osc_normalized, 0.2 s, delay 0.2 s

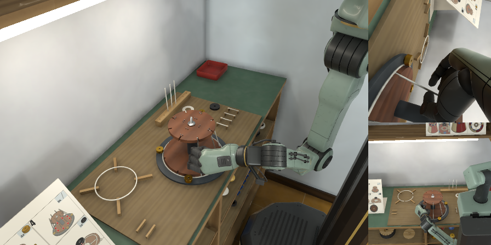R 425 276 98, 80 -44 -42, 51 86 7, 5, tips 22 39 129, 24 74 131, 8 52 89, -14 49 80. Base. Camera 105 840 779, 42 -65 -63, -86 -51 -5

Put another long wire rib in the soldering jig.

[-0.099, 0.083, 0.122, -0.008, 0.004, -0.051, 0.92, 0.000, 0.000, 0.000, 0.000, 0.000, 0.000, 0.000, 0.000, 0.000, 0.000, 0.000, 0.000, 0.000, 0.000, 0.000]
